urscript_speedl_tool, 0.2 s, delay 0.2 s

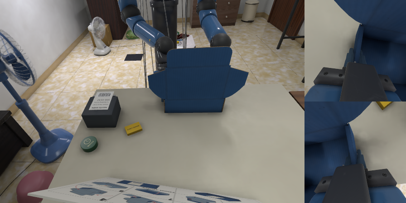R 17 501 589, -4 87 -48, -100 0 8, 13. L 240 499 571, -4 86 -51, -100 0 8, 14. Base. Camera 1323, -5 65 75, 100 8 0

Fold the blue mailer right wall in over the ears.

speedl(in_tool([-0.004, 0.001, 0.003, 0.01, 0.04, -0.01]), a=5) # right
rq_move(178) # right
speedl(in_tool([0.000, 0.000, 0.000, 0.00, 0.00, 0.00]), a=5) # left
rq_move(222) # left
set_base([0.000, 0.000, 0.00])
